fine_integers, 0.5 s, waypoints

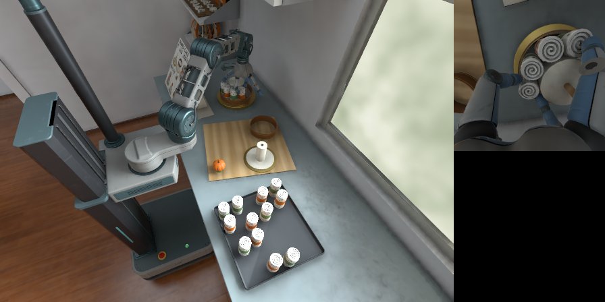R 620 304 934, 0 0 -100, 83 56 1, 45, tips 0 -32 157, 118 0 142, 0 32 158, -121 0 141. Base. Camera 178 -647 1683, 21 59 -78, 93 -36 -2
61969,30417,93364,14795,27689,94,4459,0,-3163,15733,11823,0,14215,0,3196,15771,-12139,0,14059,0,0,0

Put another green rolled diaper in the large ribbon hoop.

61222,26941,97242,14690,27794,-51,5408,0,-3660,15732,12355,0,13860,0,3696,15771,-12339,0,13859,1,1,0
